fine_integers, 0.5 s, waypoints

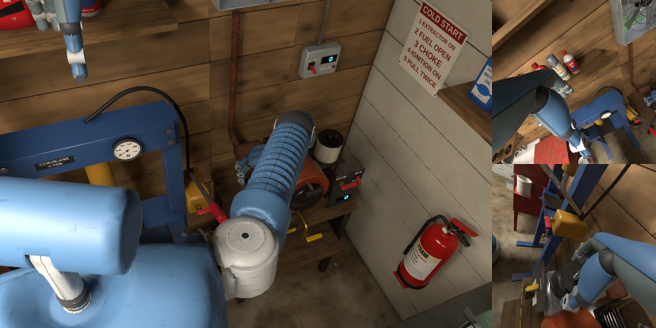R 638 -650 85, 0 0 -100, 58 82 1, 110, tips 26 6 198, 42 142 200, 11 142 200, -18 65 107. L 500 -96 938, 0 0 -100, -100 0 0, 154, tips 26 17 196, 37 -167 199, 7 -168 200, -22 -168 194. Camera -305 -114 1438, 59 -29 -76, -38 -92 6
63818,-64987,8505,9469,29931,79,11003,2648,598,19821,4181,14155,19983,1127,14226,19980,-1844,6461,10701,50023,-9626,93809,22233,-22193,-35,15360,2641,1727,19639,3711,-16704,19850,707,-16766,19956,-2207,-16849,19369

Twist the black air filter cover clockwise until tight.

63834,-64978,8540,9924,29792,89,8992,2739,3259,19800,4082,12691,19969,1123,12801,19829,-1843,6469,9915,49999,-9620,93816,22225,-22192,-38,15360,2641,1727,19639,3711,-16704,19850,707,-16766,19956,-2207,-16849,19369
